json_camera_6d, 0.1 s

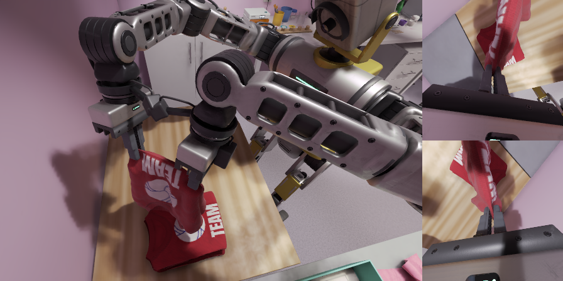R -156 23 411, -3 81 58, -41 52 -75, 7. L -30 76 377, -23 74 63, 41 -52 75, 6. Base. Camera 1455, 5 -62 -78
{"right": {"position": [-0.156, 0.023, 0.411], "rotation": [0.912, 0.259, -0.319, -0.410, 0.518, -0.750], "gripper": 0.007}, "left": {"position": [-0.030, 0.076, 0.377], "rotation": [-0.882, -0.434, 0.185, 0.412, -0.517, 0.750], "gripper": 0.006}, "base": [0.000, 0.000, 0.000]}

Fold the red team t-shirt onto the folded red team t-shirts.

{"right": {"position": [-0.160, 0.026, 0.409], "rotation": [0.854, 0.345, -0.389, -0.513, 0.438, -0.738], "gripper": 0.005}, "left": {"position": [-0.041, 0.091, 0.365], "rotation": [-0.818, -0.516, 0.255, 0.508, -0.440, 0.741], "gripper": 0.005}, "base": [0.000, 0.000, 0.000]}
